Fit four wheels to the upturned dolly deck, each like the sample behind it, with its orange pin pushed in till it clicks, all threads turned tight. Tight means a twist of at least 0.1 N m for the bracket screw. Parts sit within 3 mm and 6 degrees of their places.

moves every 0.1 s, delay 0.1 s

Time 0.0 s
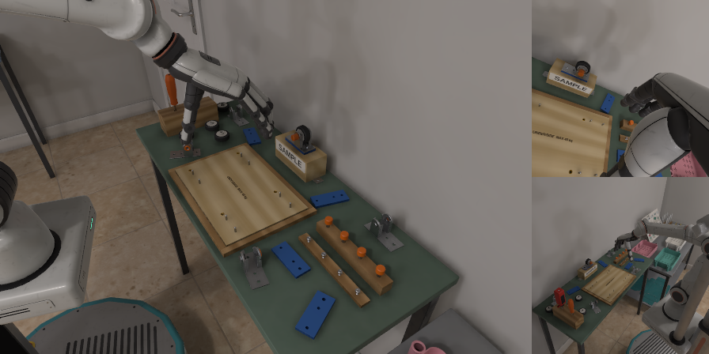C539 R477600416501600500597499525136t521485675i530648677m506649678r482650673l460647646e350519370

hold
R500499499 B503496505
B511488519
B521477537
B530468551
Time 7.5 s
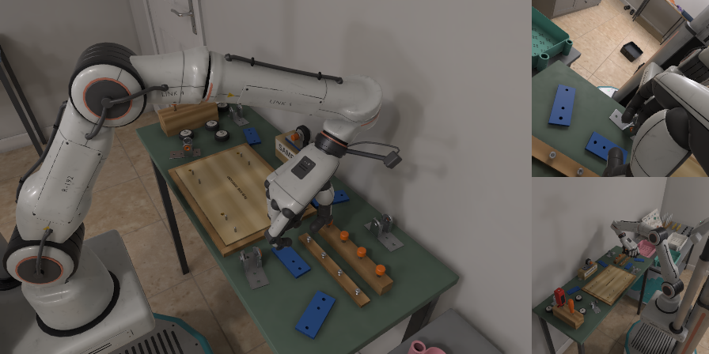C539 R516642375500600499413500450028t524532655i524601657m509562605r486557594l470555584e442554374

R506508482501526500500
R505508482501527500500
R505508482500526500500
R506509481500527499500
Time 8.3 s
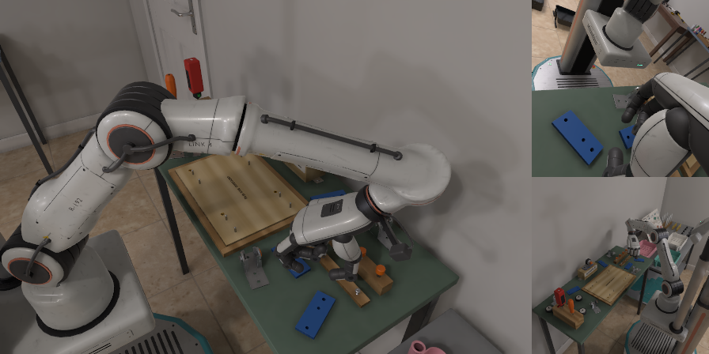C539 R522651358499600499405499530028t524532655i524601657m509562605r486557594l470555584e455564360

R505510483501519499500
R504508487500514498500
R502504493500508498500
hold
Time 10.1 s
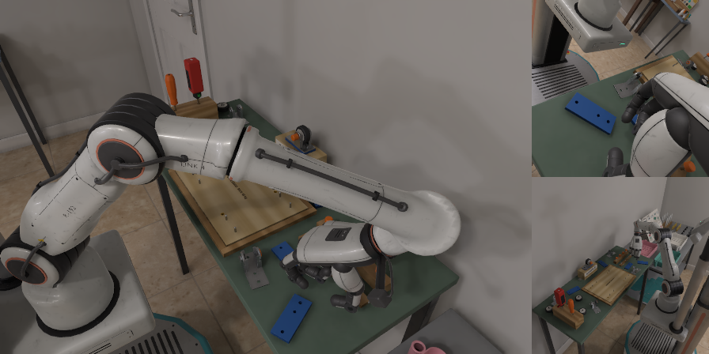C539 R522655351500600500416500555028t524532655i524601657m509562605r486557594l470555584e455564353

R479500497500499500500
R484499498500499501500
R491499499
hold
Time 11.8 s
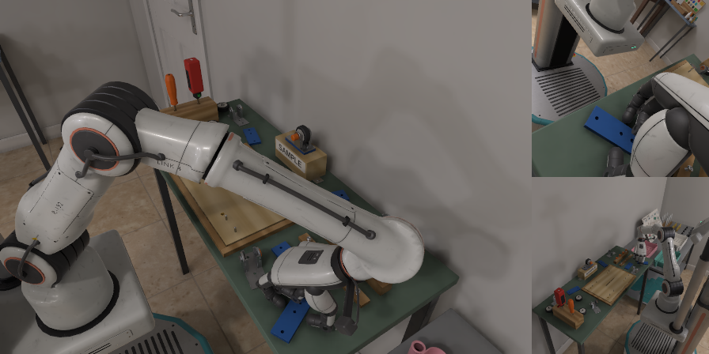C539 R512664347500600500415500553028t523532654i523601655m509562605r486557594l470555584e450560351

Rt501507500i501495501
hold
Ri500496501
Ri500496501
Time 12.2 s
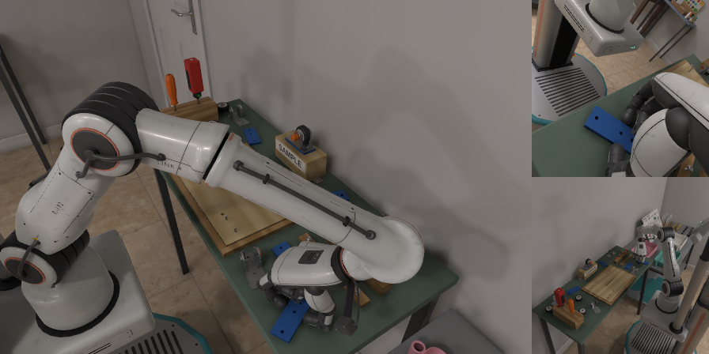C539 R512664347500600500415500553020t524538654i524597655m509562605r486557594l470555584e450560352

Rt500499500i499501501
Rt500502499i500497500m500500499r500500499l500500499
Rt500507498i501493498m500499495r500500496l500500496
Rt501511497i502488497l501500496
R500500500m500500495r500500496l501501496
R499496500t501512497i501489497m500500495r500500496l501501496
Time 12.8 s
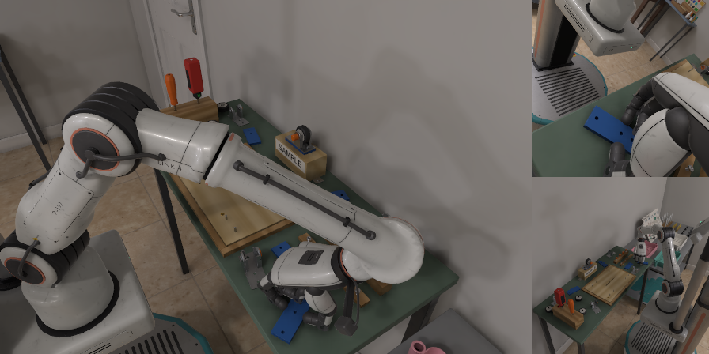C539 R512665347500600500415500553017t524539653i524595655m509561601r486557590l470556581e450560352

R499492500i501488497r500501496
R499488500t502513495i502488496m500500496r500501496l500501497
R500486500t501514495m500500496r500501496l500501497
R500484500i502488495m500500496r500501496l500501497
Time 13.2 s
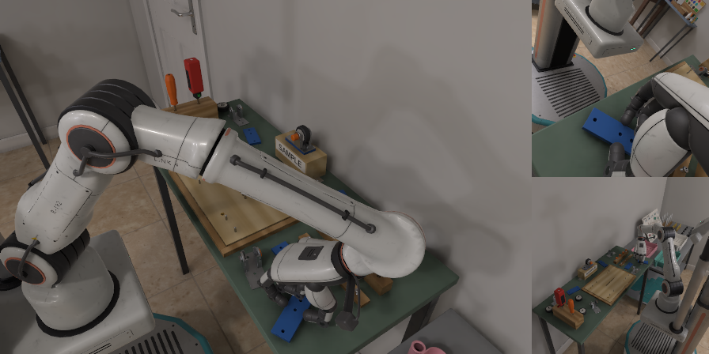C539 R512661347500600500415500553017t524539655i524594656m509561595r486557585l470557576e449559352

R499485500t501514495m500501496r499501497l500501497
R499488500
Rm500502498r499502498l500501498
R499498500
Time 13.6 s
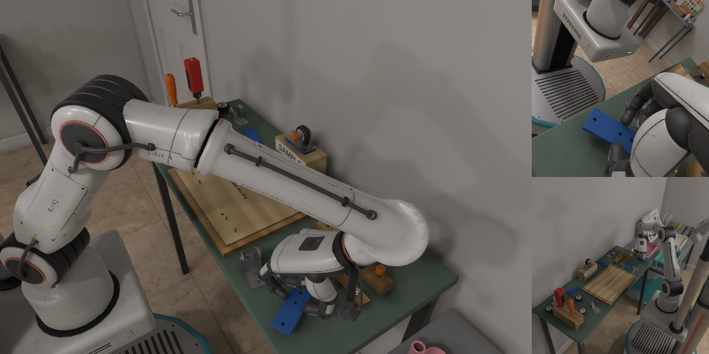C539 R512655347500600500415500553017t524539655i524594656m509562590r486558581l469559573e447558352

hold
Rm500501499r500502499
R499499501
R495495508500498500500
R490490516500495500500
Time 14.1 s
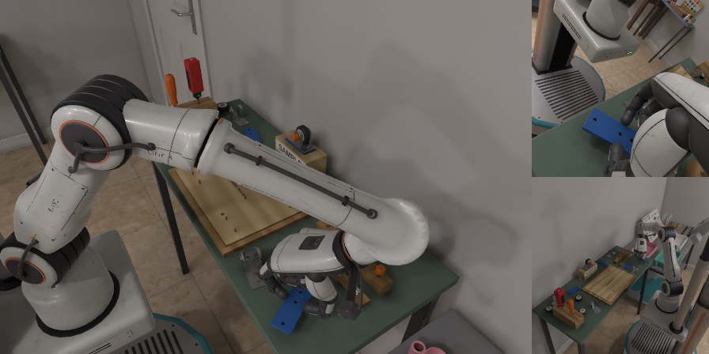C539 R512655347500600500415500553018t524539655i524594656m509564589r486561579l469559572e447558352

R484485526499490500500
R479483535499486501500
R476483541499483501500
R474485542499481501500
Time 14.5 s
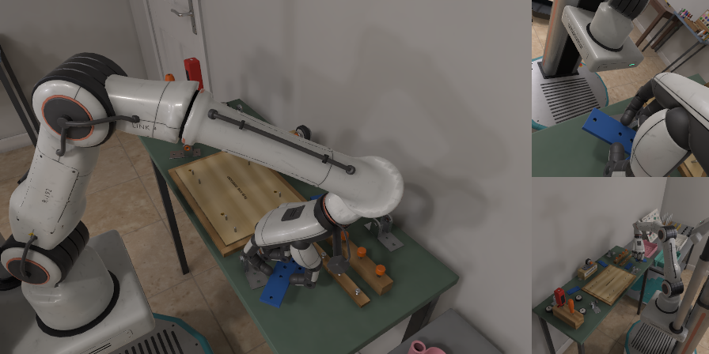C539 R504649360500600499407501537018t524539655i524594656m509564589r486561579l469559572e440552358

R474488542499480501500
R474490543499479502500
R475492542499478502500
R475493542499478501500
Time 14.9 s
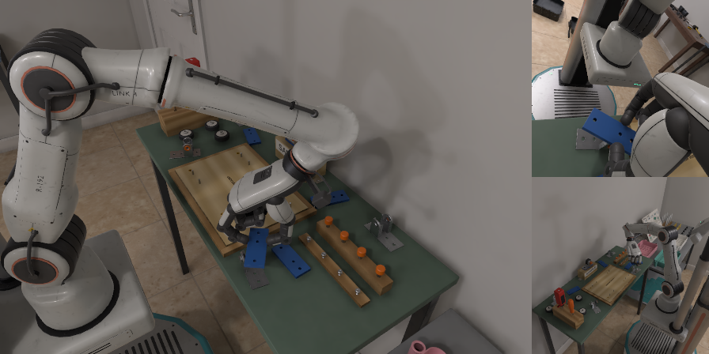C539 R492644378501600496400501506018t524539655i524594656m509564589r486561579l469559572e430547367

R474494542499479501500
R473495543500479502500
R475497542500481502500
R476501541499482501500
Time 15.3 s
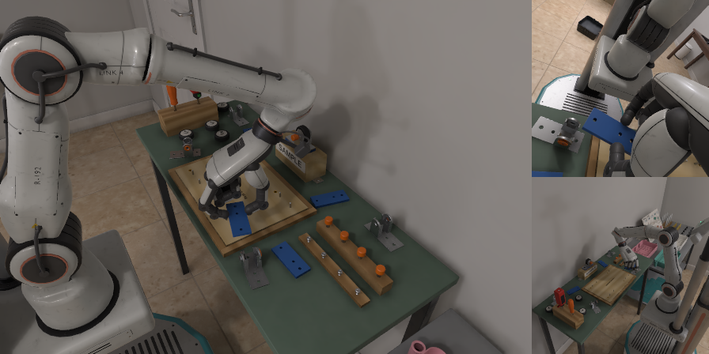C539 R480642396501600495404500473018t524539655i524594656m509564589r486561579l469559572e422544374

R480511532500485501500
R485521522500488501500
R493525511501492501500
R497522504501496501500
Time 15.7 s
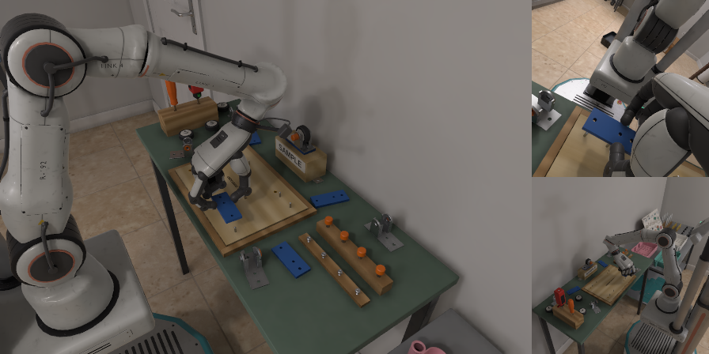C539 R472648409502600493412499453018t524539655i524594656m509564589r486561579l469559572e419545379

R499513499
R500503499501500500500
hold
hold
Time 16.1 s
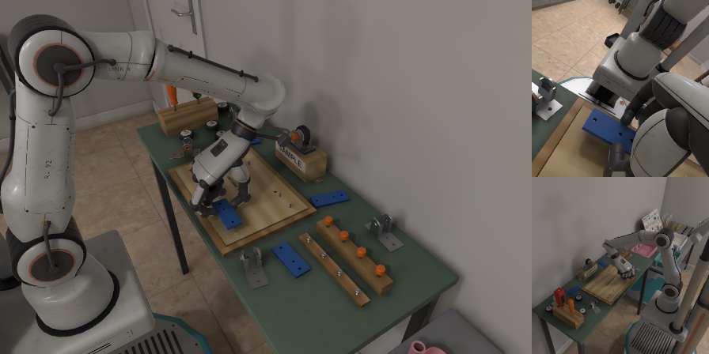C539 R472653409502600494413498451018t524539655i524594656m509564589r486561579l469559572e421546381

hold
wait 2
R500499498
hold
R500500499
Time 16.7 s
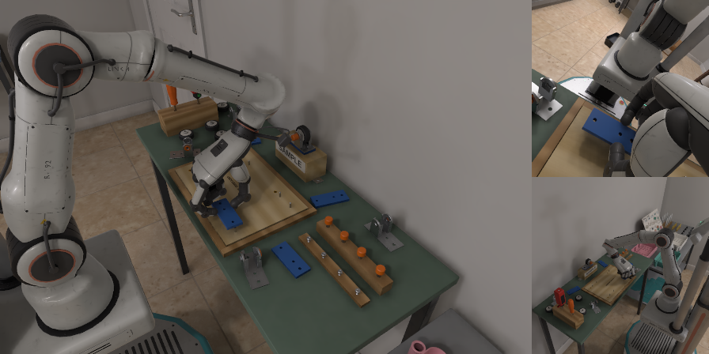C539 R472653409502600494413498451018t524539655i524594656m509564589r486561579l469559572e421546381

hold
hold
R500501499500498499500
R500503499499497498500
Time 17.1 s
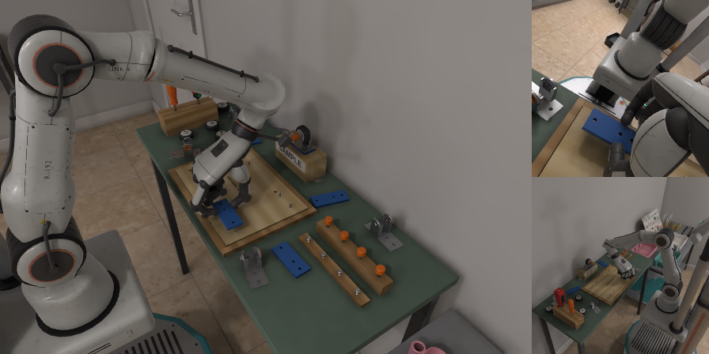C539 R472653409502600494413498451018t524539655i524594656m509564589r486561579l469559572e421546381

R500505499499498498500
R500505499
R499504499
R499504499
